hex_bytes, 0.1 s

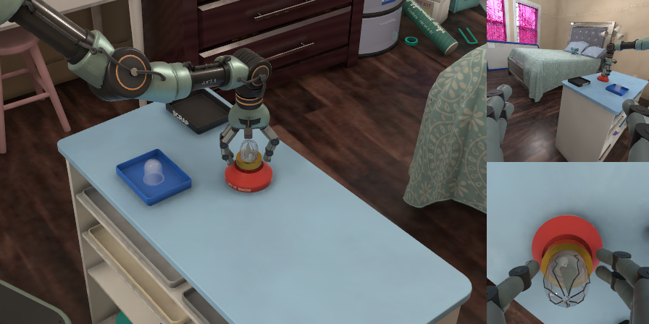R 21 1137 1474, 0 100 0, -100 0 -2, 67, tips 0 -43 145, 12 41 146, -12 41 146. L -745 977 1931, 99 7 -13, -12 -9 -99, 126, tips 0 75 145, 12 -74 147, -12 -74 147. Base. Camera 1201, 0 62 79, 100 -1 0

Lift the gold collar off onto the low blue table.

8037FD802800802AB7784800800800800800800800800800800800800800800800000800800800800800800800800800800800800
